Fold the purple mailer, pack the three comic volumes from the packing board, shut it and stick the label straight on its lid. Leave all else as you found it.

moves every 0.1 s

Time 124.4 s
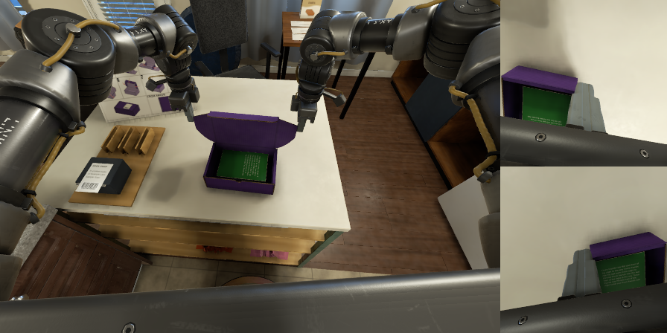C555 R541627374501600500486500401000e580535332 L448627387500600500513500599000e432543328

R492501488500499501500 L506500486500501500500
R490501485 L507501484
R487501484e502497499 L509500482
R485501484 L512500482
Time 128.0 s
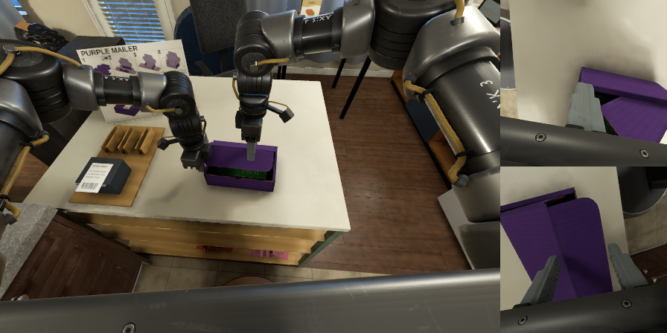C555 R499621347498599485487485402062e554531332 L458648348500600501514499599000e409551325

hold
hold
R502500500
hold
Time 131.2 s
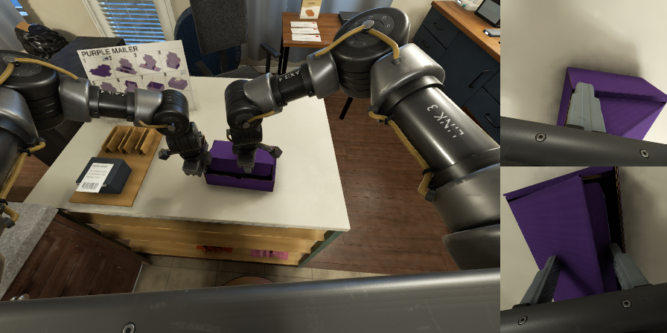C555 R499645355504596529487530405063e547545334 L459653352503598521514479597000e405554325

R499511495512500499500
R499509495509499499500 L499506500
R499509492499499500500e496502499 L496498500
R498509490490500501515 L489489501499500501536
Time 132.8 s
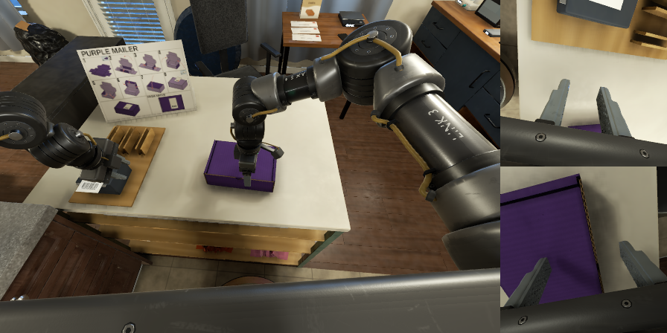C555 R499649346500600500486500401088e551549334 L399636339503594535510465593036e353546284

R501499500 L448494481506499500500
L448497482507498499500
L449504482509499499500
L452512482512500499500
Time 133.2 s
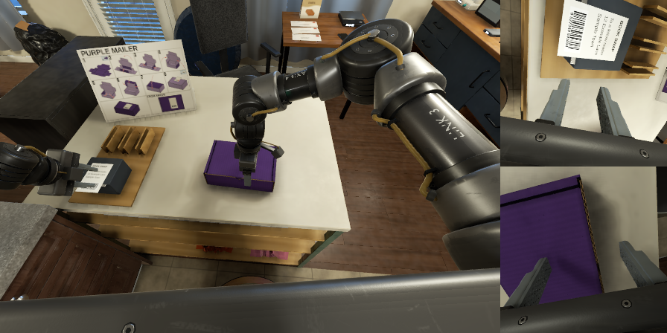C555 R499649346500600500486500401088e551549334 L379635332504589545508454589036e342550258

L455521483515500499500
L459524485516499499500
L474516490511499500500
L489507496505500500500
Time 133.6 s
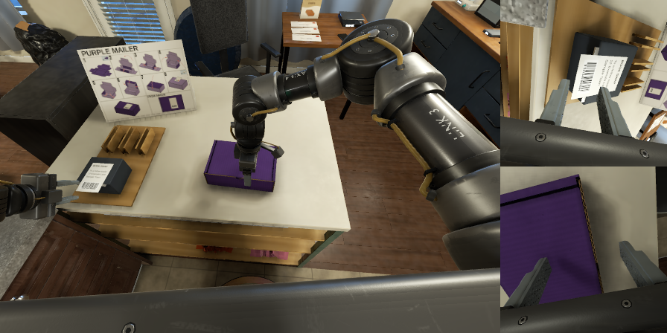C555 R499648346500600500486500401088e551549335 L365643327505580560507440580036e339556236

hold
hold
hold
hold
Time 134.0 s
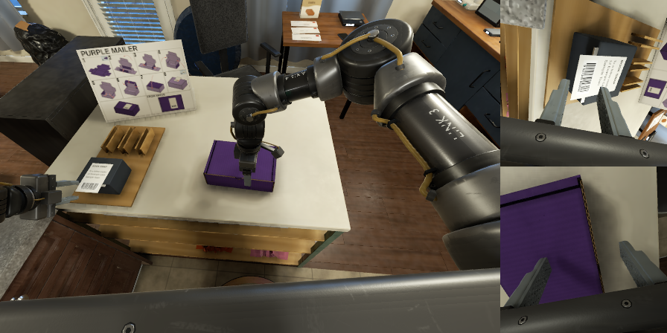C555 R499649346500600500486500401088e551549334 L365643327505580560507440579036e338556235

hold
R500500499 L501499499
hold
hold
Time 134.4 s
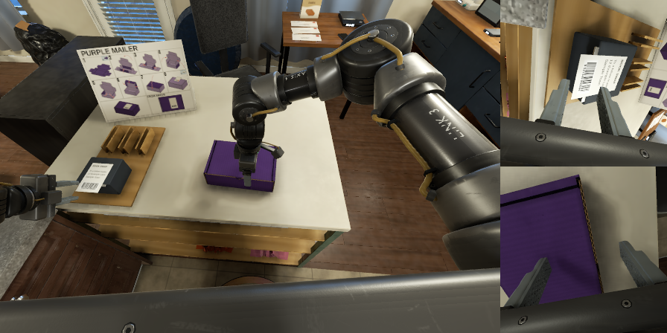C555 R499649346500600500486500401088e551549334 L365643327505580560507440579036e338556235

hold
R508492507501486504460 L501509505
R517485515503472508460 L503519511
R524481520504465509460e544478501 L504524515
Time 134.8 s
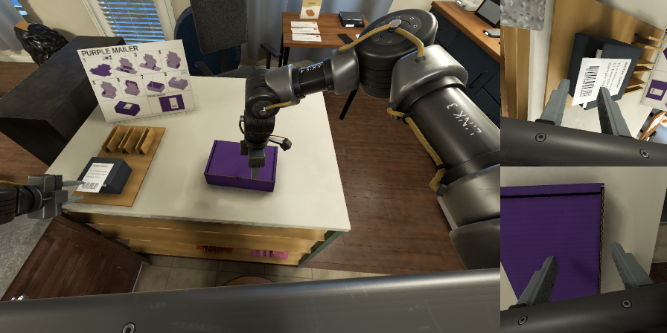C555 R503645350493600502511503401061e558546335 L366648330505580560507440579036e339557239

R526482520504464509460e540477498 L504521516
R524483517505463507460e536480497 L502511513
R522485514508463506460e533484496 L500500508
R523486512509464505468 L500492504
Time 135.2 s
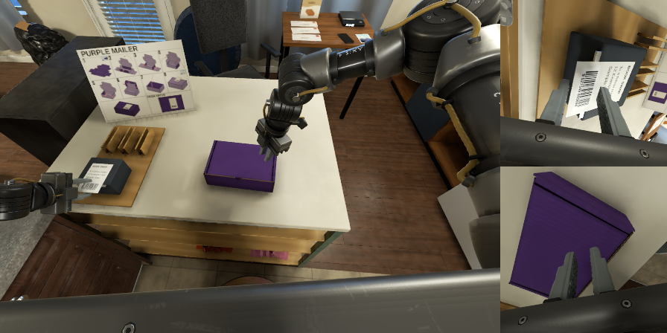C555 R513639356482598504558514420011e572538334 L366652334505580560507440579036e340558247

R526487513509464504500 L500490502
R528487513509464504500 L501488503
R528487514509464505500e536495491 L501489504
R528487513509464505500e537499490 L501492503
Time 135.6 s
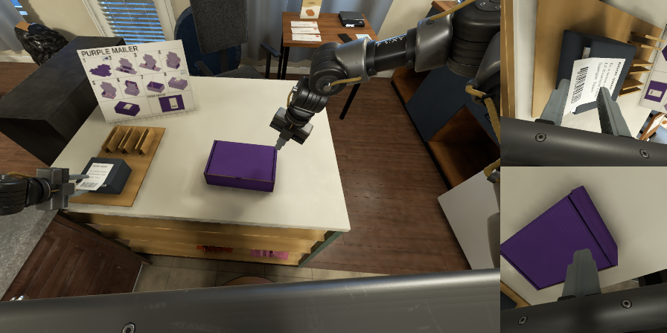C555 R524633362473596506588526460000e586533331 L366647336505580560507440580036e339557246

R526488512509466504500e533505491 L501497502500500500464
R518492508506477503500
hold
hold
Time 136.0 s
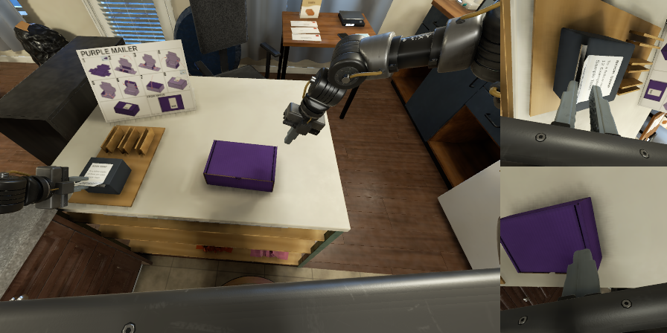C555 R529630364469595504594532486000e595534328 L366646336505580560507440580009e339557246

R498500500
hold
hold
hold
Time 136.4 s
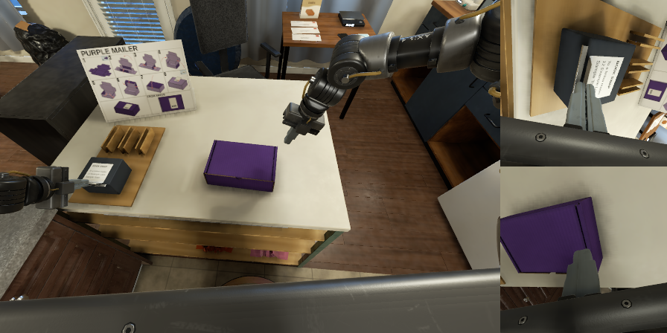C555 R529630364469595504594531486000e595534328 L366647336505580560507440580000e339557246

hold
L499500501
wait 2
L499495503
L499490505
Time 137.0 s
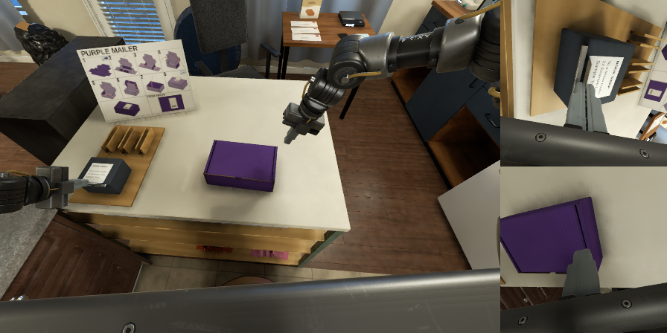C555 R529630364469595505594531486000e595534328 L366646336505580560507440580000e339556246

R500500500 L499484508
L501480512
L506469520
L512459529
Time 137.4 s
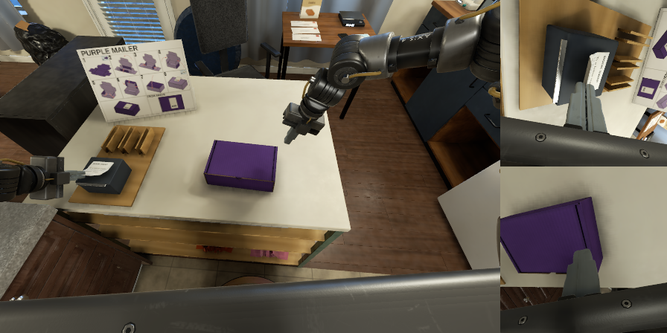C555 R530630364469595504594531486000e596534328 L367638340505580560507440580000e340555247

L522461536
L532472538
L545484533501501500500
L553493526502501500500
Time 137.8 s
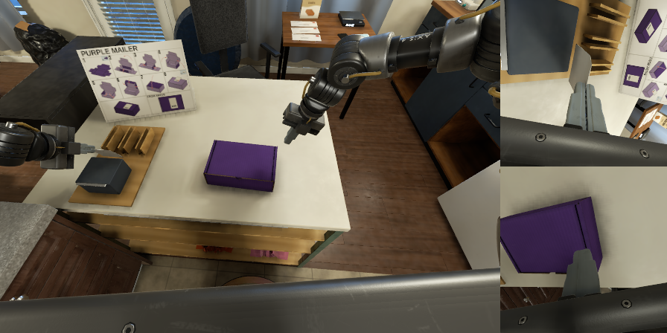C555 R529630364469595504594531486000e595534328 L379625355505580560507439579000e343551263

L558498519503502500500
L559500516503502500500e521497545
L560500516503502499500e524496547
L560500517503502499500e528497548
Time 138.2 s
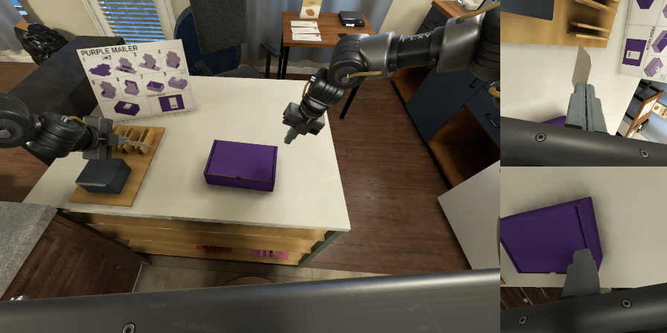C555 R529630364469595505594531486000e595534328 L403625362507577563509436577000e352549282

L559501516503502500500e532500546
L559502515503502500500e536500547
L560501514503501499500
L560501512503501500500
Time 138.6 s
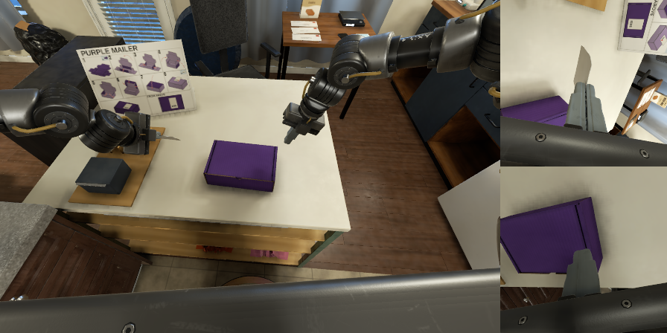C555 R529630364469595505594531486000e595534328 L427626368509574566510433574000e366549300

L561500507502501500500
L562500501e554497540
L561501495e558496536
L560501492e562496533
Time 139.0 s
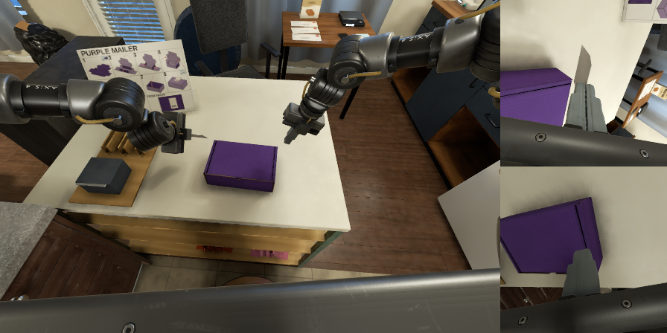C555 R529630364469595504594531486000e595534328 L452626369510573567511432572000e387549316

L561501490e566498529
L561500491e569496524
L561501491e570498519
L561502491e570501514
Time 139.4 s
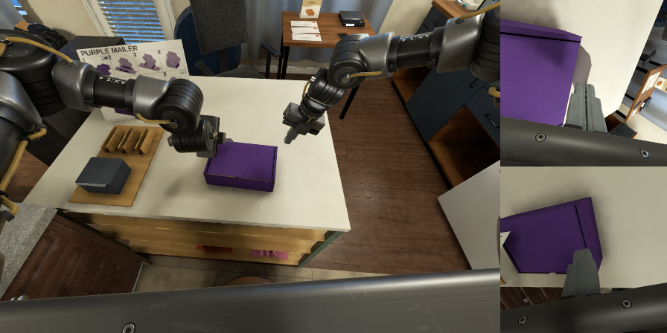C555 R529630364469595504594531486000e595534328 L476626366510573567511432572000e414548326

L559506491502500500500e570500508
L553509493504500499500e566497503
L533507496
L512503498
